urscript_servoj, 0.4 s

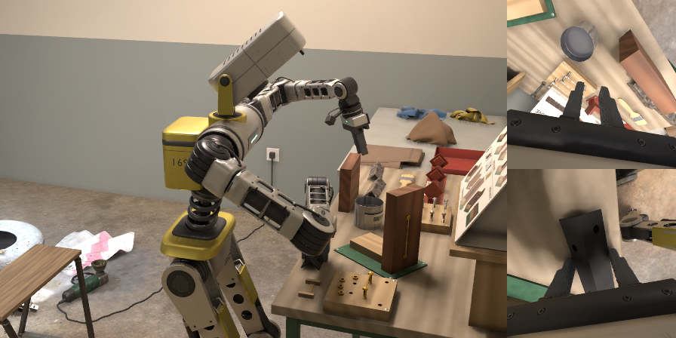R joints 62 11 -92 110 61 -93 13, 285 27 832, 0 0 -100, -100 7 0, 53. L joints 110 86 -96 123 89 -87 -117, 386 362 1051, 30 -1 -95, -43 89 -14, 24. Torso joints 426. Base. Camera 477 -1584 1667, -21 92 -33, 97 22 0
servoj([1.0746, 0.1955, -1.6056, 1.9167, 1.0679, -1.6145, 0.2230]) # right
rq_move(133) # right
servoj([1.9189, 1.5088, -1.6697, 2.1458, 1.5467, -1.5176, -2.0340]) # left
rq_move(199) # left
set_torso([0.426])
set_base([0.000, 0.000, 0.0000])

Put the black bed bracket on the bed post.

servoj([1.1188, 0.2989, -1.4819, 2.0484, 1.1465, -1.5921, 0.1919]) # right
rq_move(156) # right
servoj([1.9740, 1.4244, -1.7261, 2.1201, 1.6968, -1.4734, -1.5127]) # left
rq_move(213) # left
set_base([0.000, 0.000, 0.0001])
